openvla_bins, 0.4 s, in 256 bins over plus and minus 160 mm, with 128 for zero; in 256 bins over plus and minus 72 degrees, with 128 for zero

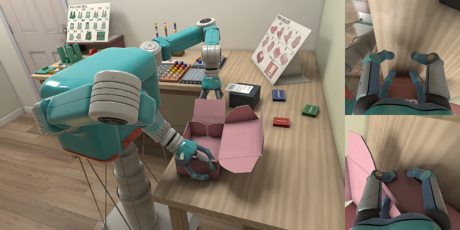R 115 173 790, 77 62 12, -37 29 88, 31, tips 0 -22 123, 22 0 123, 0 22 123, -22 0 123. L 165 -44 1063, 5 92 38, 88 -23 42, 50, tips 0 32 123, 31 0 123, 0 -31 124, -32 0 123. Base. Camera 609, -11 -84 -52

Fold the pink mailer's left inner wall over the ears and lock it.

128 128 128 128 128 128 59 128 128 128 128 128 128 128 128 128 128 128 128 113 139 82 102 127 136 101 128 128 128 128 128 128 128 128 128 128 128 128 128 128 128
